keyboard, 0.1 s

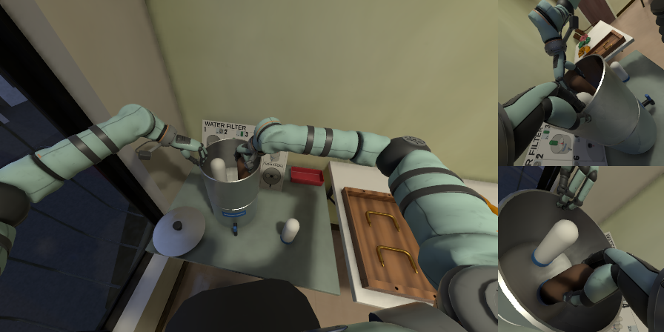R -12 431 406, 1 100 0, -66 1 75, 45, tips 14 12 105, 17 70 105, 3 70 105. L -161 400 386, 14 99 2, -98 14 -16, 0, tips 13 -35 104, 17 -44 105, 3 -44 105. Base. Camera 728, 1 73 68, 100 -1 0

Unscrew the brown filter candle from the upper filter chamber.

R> q11 x15 thumb -1 -8 3 index 0 6 2 middle 0 3 1
